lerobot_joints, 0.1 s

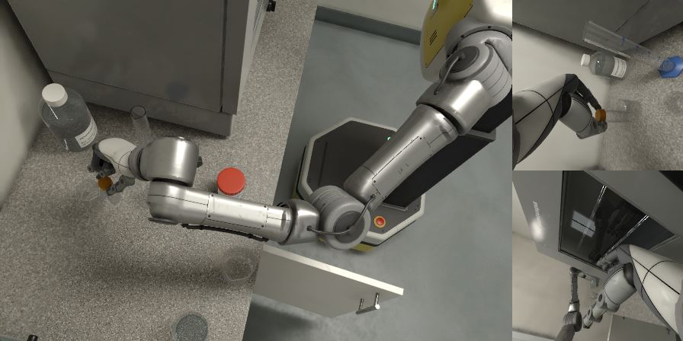R joints 23 20 -10 135 -115 57 -91, 416 38 728, -21 97 10, 97 22 -14, 104, tips 9 -10 133, 25 112 135, 7 113 135, -11 113 131. L joints 38 59 0 66 -117 63 121, 749 569 581, 37 42 -83, -79 61 -4, 13, tips 15 -29 134, 17 -68 136, 7 -48 68, -11 -47 60. Torso joints 785. Camera 459 842 1455, 0 -39 -92, -97 -22 10
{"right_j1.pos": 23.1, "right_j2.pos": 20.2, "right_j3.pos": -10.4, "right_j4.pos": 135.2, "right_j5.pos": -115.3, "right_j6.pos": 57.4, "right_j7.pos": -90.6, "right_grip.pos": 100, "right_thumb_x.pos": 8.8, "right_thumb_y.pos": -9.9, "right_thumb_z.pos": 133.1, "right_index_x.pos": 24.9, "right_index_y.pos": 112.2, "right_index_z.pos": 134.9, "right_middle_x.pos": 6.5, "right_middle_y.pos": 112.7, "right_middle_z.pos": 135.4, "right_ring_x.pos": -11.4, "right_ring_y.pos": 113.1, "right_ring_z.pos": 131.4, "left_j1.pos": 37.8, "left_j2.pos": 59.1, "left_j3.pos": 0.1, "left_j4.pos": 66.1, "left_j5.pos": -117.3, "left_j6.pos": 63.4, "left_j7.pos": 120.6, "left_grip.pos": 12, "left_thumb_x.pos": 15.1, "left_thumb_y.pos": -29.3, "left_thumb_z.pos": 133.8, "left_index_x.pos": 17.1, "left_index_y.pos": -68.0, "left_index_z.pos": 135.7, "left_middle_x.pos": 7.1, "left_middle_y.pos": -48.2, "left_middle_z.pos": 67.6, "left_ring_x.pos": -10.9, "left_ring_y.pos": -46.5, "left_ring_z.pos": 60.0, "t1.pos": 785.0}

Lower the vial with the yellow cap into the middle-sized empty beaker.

{"right_j1.pos": 23.2, "right_j2.pos": 20.2, "right_j3.pos": -10.4, "right_j4.pos": 135.3, "right_j5.pos": -115.2, "right_j6.pos": 57.4, "right_j7.pos": -90.6, "right_grip.pos": 100, "right_thumb_x.pos": 8.8, "right_thumb_y.pos": -9.9, "right_thumb_z.pos": 133.1, "right_index_x.pos": 24.9, "right_index_y.pos": 112.2, "right_index_z.pos": 134.9, "right_middle_x.pos": 6.5, "right_middle_y.pos": 112.7, "right_middle_z.pos": 135.4, "right_ring_x.pos": -11.4, "right_ring_y.pos": 113.0, "right_ring_z.pos": 131.4, "left_j1.pos": 45.9, "left_j2.pos": 55.3, "left_j3.pos": -3.5, "left_j4.pos": 57.2, "left_j5.pos": -123.5, "left_j6.pos": 60.7, "left_j7.pos": 121.4, "left_grip.pos": 0, "left_thumb_x.pos": 18.0, "left_thumb_y.pos": -40.8, "left_thumb_z.pos": 131.0, "left_index_x.pos": 18.8, "left_index_y.pos": -56.5, "left_index_z.pos": 132.4, "left_middle_x.pos": 7.1, "left_middle_y.pos": -47.7, "left_middle_z.pos": 67.9, "left_ring_x.pos": -10.9, "left_ring_y.pos": -46.5, "left_ring_z.pos": 59.9, "t1.pos": 784.8}
